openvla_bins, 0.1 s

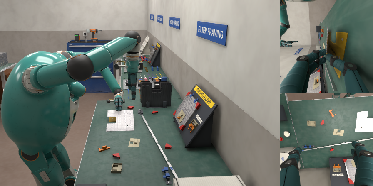R -32 -8 1195, 0 95 30, -6 -30 95, 126, tips 0 -75 146, 12 74 147, -12 74 147. L -138 113 1714, 8 48 -87, 0 87 48, 0, tips 0 6 145, 12 -7 146, -12 -7 146. Base. Camera 676, 0 -95 -30

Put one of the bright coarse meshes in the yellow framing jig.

128 128 128 128 128 128 255 128 128 128 128 128 128 128 128 128 128 131 129 138 128 129 0 128 128 128 128 128 128 128 128 128 128 128 128
